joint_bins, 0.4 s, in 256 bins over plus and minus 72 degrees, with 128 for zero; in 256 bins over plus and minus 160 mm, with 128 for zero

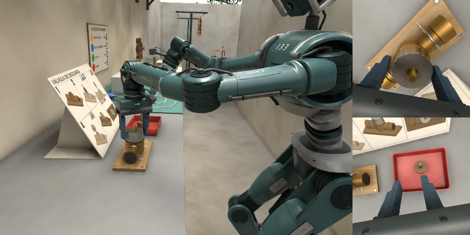R joints 71 36 -59 103 -124 92 46, 554 -141 978, 48 9 -87, 18 -98 -1, 33. L joints 80 19 -80 66 78 -93 -3, 567 108 882, 0 1 -100, 76 65 1, 68. Torso joints 354. Base. Camera 332 897 1203, 11 -95 -31, -99 -13 3

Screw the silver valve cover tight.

128 128 128 128 128 128 128 76 126 128 132 128 125 126 209 158 129 128 128 128
